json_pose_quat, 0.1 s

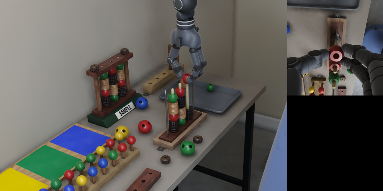R 609 -121 206, 1 0 -100, -99 -14 -1, 23, tips 0 -24 176, 15 23 178, -15 21 178. Base. Camera -247 945 840, 63 -62 -46, -73 -68 -7
{"arm": {"position": [0.609, -0.121, 0.206], "rotation": [0.004, -0.753, 0.658, -0.001], "gripper": 0.023, "thumb": [0.000, -0.024, 0.176], "index": [0.015, 0.023, 0.178], "middle": [-0.015, 0.021, 0.178]}, "base": [0.000, 0.000, 0.000]}

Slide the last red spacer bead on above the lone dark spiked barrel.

{"arm": {"position": [0.609, -0.121, 0.171], "rotation": [0.004, -0.754, 0.657, -0.001], "gripper": 0.009, "thumb": [0.000, -0.014, 0.173], "index": [0.015, 0.014, 0.176], "middle": [-0.015, 0.014, 0.176]}}
